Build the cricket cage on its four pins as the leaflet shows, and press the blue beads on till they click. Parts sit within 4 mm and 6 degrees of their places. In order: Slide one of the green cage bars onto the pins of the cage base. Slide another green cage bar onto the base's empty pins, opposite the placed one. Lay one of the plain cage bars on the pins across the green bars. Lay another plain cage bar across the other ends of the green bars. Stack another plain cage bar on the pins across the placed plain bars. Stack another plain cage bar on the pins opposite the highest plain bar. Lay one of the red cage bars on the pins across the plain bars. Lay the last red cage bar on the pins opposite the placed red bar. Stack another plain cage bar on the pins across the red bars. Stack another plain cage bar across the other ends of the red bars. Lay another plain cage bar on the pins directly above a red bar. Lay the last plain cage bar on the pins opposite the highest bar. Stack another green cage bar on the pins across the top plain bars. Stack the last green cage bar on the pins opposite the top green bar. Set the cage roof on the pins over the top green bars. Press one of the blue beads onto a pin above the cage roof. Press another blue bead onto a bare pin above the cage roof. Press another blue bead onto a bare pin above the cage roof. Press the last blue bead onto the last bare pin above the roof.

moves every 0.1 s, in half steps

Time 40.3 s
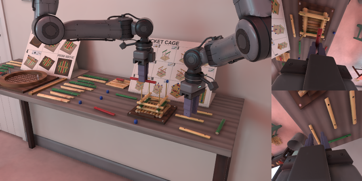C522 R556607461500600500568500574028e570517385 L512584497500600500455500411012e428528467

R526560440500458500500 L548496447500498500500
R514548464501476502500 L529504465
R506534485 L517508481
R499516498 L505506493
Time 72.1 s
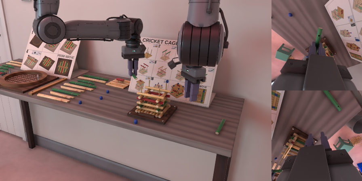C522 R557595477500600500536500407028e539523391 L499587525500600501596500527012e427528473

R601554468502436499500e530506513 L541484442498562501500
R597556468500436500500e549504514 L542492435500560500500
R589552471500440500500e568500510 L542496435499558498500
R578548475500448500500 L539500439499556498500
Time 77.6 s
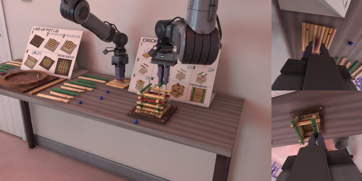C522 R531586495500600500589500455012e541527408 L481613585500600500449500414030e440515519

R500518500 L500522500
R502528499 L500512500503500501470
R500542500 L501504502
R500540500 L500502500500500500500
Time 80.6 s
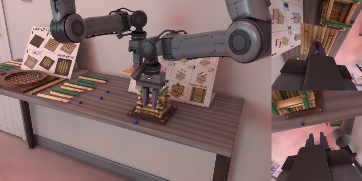C522 R516597460500600500589500455024e568520392 L508579524500600501454501411012e445527469

R481524458 L589500429499498498500
R489526472 L583500431
R496526484 L573502438497498499500
R497518495 L553506459
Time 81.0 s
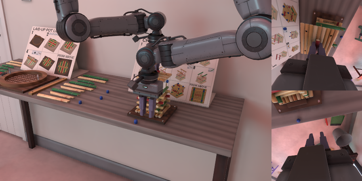C522 R514602454500600500589500455024e575519396 L525580510500600500455500411012e448527472

R499512498 L529508479
L511506491500500500500
R498502501
hold
hold
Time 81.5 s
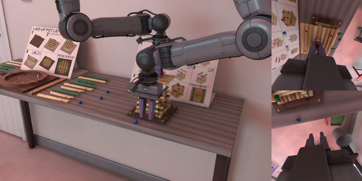C522 R513604454500600500589500455024e575519397 L527581508500600500455500411012e449527474

L492498486
L486498471
L479500459
L476502458
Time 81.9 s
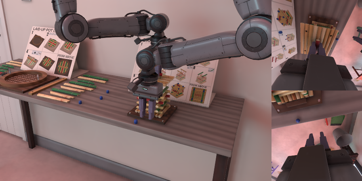C522 R513603454500600500589500455024e575519396 L524581503500600500455500411012e446527471

L484504472
L493508488
L498516497
L500522500
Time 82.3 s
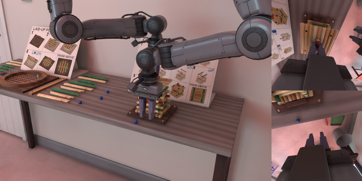C522 R513603454500600500589500455024e575519396 L522582499500600500455500411012e442528470

L502526499
L501524502
L500518500
L500510500499500498512
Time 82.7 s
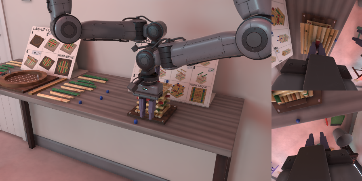C522 R513603454500600500589500455024e575519397 L522587499499600500455500411012e441528474

hold
hold
L500500500
hold
hold
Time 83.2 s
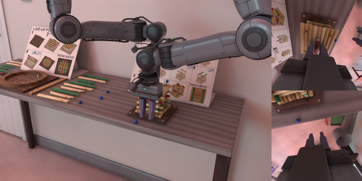C522 R513603454500600500589500455024e575519396 L522588499500600500455500411024e441528475

R500496500 L497488502500500500508
R500490500 L490478506
R498484501 L462482519
R494480506500500500508 L432490534
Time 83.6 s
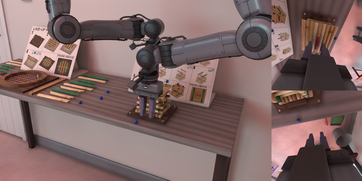C522 R514601455500600500589500455024e575519395 L519585501500600500455500411032e439528470

R486490520 L411496546
R484506532 L404500549
R480520541 L400504551
R477528545 L400506547
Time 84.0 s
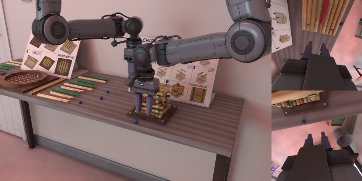C522 R510602461500600500589500455032e569522399 L498585512501600499455500411032e431527461

R477532545 L398514539
R479532544 L398524530
R479528540e478512547 L397536521
R482526533 L399544513
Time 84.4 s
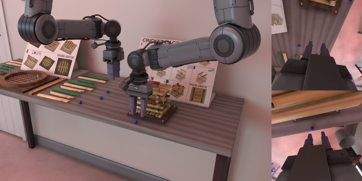C522 R505609470500600500589500455032e563525409 L475590518500600499455500411032e422525456

R488526523 L402550505
R494524510 L405556498e376470540
R497518504 L406558496e379460543
R499510503 L405556498e403458527
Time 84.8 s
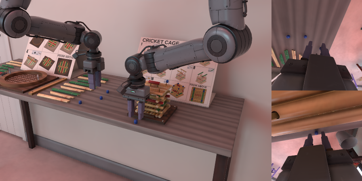C522 R503614474500600500589500455032e561526414 L454602519500600500455500411032e398519463

R502504499 L416554497e428464515
L429550496502502499500e449470511
R500500500 L456540499e471484509
L481530499
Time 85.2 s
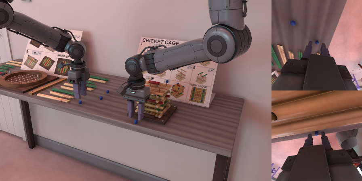C522 R503615473500600500589500455032e561526414 L438613518500600500454500411032e386513466

L498516501
hold
hold
hold
R500514500
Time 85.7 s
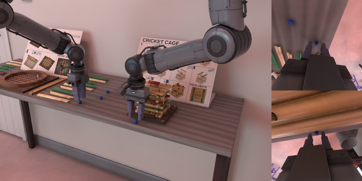C522 R503615474500600500589500455032e561526414 L438615518500600500454500411032e386513466

R501526502
R499524503
R498516501
hold
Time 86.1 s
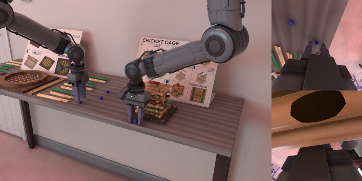C522 R503620474500600500589500455032e560527416 L438615518500600500454500411032e386513466

hold
R500500500500500500468
hold
hold
hold
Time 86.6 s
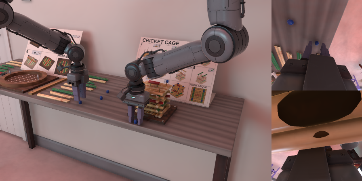C522 R503620474500600500589500455029e560527416 L438615518500600500454500411032e386513466

hold
hold
hold
hold
R500486500
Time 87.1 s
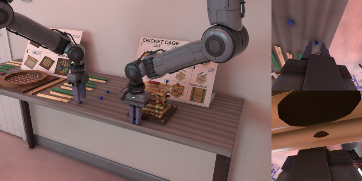C522 R503619474500600500589500455013e560527416 L438615518500600500454500411032e386513466

R503468501
R509442504
R516420507
R527406515
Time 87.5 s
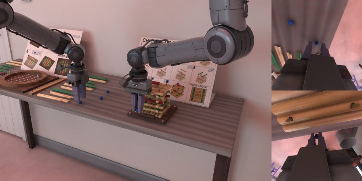C522 R506605475500600500589500455013e561526410 L438615518500600500454500411032e386513466

R539400520
R545400523
R549406525
R562432532
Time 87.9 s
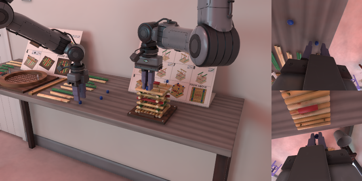C522 R516584480499600500589501455013e548526398 L438615518500600500454500411032e386513466

R570464534
R556488526
R534502515 L500500500
R516504507
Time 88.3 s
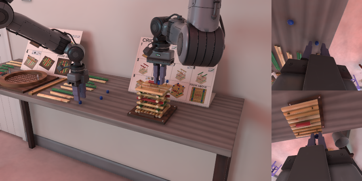C522 R526582485500600500589500455013e540526398 L438615518500600500454500411032e386513466

hold
hold
hold
R498512501 L500514500
R498522501 L500526500
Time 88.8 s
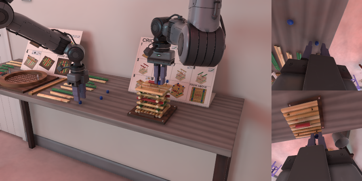C522 R526583485500600500589500455013e541526399 L438616518500600500454500411032e386513467

R501520502 L500524500
R501516502 L499514498500500500468
R500516500 L500506500
R499516498 L500502500
